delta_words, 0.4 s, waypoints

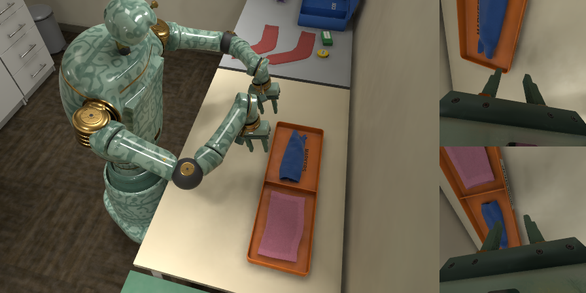R 130 949 745, 27 96 -8, -93 29 25, 44. L 184 948 935, 28 96 -8, -92 29 25, 44. Base. Camera 1091, -1 78 62, 100 1 0

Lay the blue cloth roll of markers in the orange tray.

R left 24 up 9 away 7 tipaway 1 tipleft 3 L left 23 up 9 away 7 tipaway 1 tipleft 3 B500500500
